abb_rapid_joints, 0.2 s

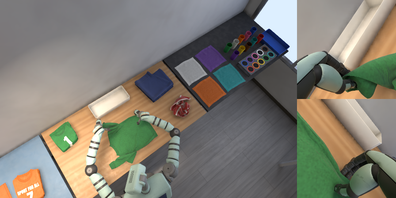R joints 87 65 -56 83 86 -73 53, 716 -258 793, 0 -1 -100, 99 14 -1, 19, tips 12 22 104, 18 54 105, 4 54 105. L joints 111 38 -64 58 91 -82 58, 763 75 889, 1 0 -100, -98 19 -1, 0, tips 13 -31 105, 18 -41 105, 3 -39 106. Torso joints 82. Base. Camera 167 56 2662, 31 -24 -92, -50 -86 5
T_ROB_R: MoveAbsJ [86.8,64.7,-56.3,82.8,86.1,-72.6,52.7], vmax, fine, tool0;
T_ROB_R: g_MoveTo 19.4;
T_ROB_R: Set_thumb [12.1,21.5,104.4];
T_ROB_R: Set_index [17.7,53.5,105.0];
T_ROB_R: Set_middle [3.8,53.7,105.0];
T_ROB_L: MoveAbsJ [110.6,38.5,-63.8,58.0,90.9,-82.3,57.8], vmax, fine, tool0;
T_ROB_L: g_MoveTo 0.0;
T_ROB_L: Set_thumb [12.5,-30.9,104.8];
T_ROB_L: Set_index [17.9,-41.2,105.1];
T_ROB_L: Set_middle [3.3,-38.7,105.5];
Set_torso [82.4];
Set_base [0.0,0.0,0.0];

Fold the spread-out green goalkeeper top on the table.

T_ROB_R: MoveAbsJ [86.3,64.9,-56.3,83.2,85.6,-72.1,52.8], vmax, fine, tool0;
T_ROB_R: g_MoveTo 11.5;
T_ROB_R: Set_thumb [13.1,26.5,104.4];
T_ROB_R: Set_index [17.7,49.5,105.0];
T_ROB_R: Set_middle [3.8,49.6,105.0];
T_ROB_L: MoveAbsJ [110.6,38.3,-63.8,57.7,91.0,-82.3,57.7], vmax, fine, tool0;
T_ROB_L: Set_thumb [17.7,-67.9,82.3];
T_ROB_L: Set_index [14.7,-17.0,90.4];
T_ROB_L: Set_middle [5.1,-26.1,97.4];
Set_base [0.0,0.1,0.0];
